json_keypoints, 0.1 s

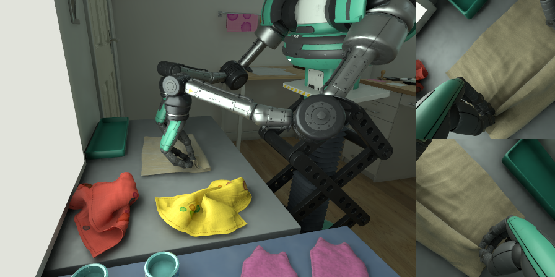R 461 -119 752, -57 -7 -82, 82 8 -57, 0, tips 16 46 120, 21 58 125, 4 55 124, -13 53 122, -28 55 109. L 460 82 749, -57 7 -82, -81 9 58, 0, tips 16 -37 125, 22 -49 125, 7 -48 126, -12 -47 122, -28 -48 110. Base. Camera 562 718 1089, -22 -89 -39, -97 23 2
{"right": {"points": [529.1, -111.2, 850.5, 452.7, -120.1, 757.9, 469.0, -118.5, 746.5], "thumb": [15.6, 45.8, 120.3], "index": [20.9, 57.7, 124.8], "middle": [4.0, 55.0, 123.6], "ring": [-12.8, 52.6, 121.8], "little": [-28.0, 54.5, 109.1]}, "left": {"points": [528.2, 73.6, 846.8, 451.5, 82.6, 754.4, 467.7, 80.7, 742.9], "thumb": [15.8, -37.3, 125.3], "index": [22.4, -48.9, 125.2], "middle": [6.6, -47.8, 126.3], "ring": [-12.4, -47.0, 121.5], "little": [-27.9, -48.4, 109.6]}, "base": [0.0, 0.0, 0.000]}

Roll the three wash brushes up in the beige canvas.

{"right": {"points": [532.0, -110.9, 848.3, 455.7, -119.9, 755.5, 472.1, -118.3, 744.1], "thumb": [16.8, 50.3, 118.7], "index": [20.8, 50.0, 121.9], "middle": [4.0, 54.2, 123.3], "ring": [-12.8, 52.5, 121.8], "little": [-27.9, 54.5, 109.1]}, "left": {"points": [530.4, 73.2, 844.5, 453.8, 82.0, 752.1, 470.1, 80.2, 740.5], "thumb": [18.8, -69.9, 110.6], "index": [18.6, -31.5, 117.4], "middle": [5.1, -38.4, 121.2], "ring": [-12.4, -47.7, 121.5], "little": [-27.7, -49.3, 109.6]}, "base": [0.1, 0.0, 0.000]}
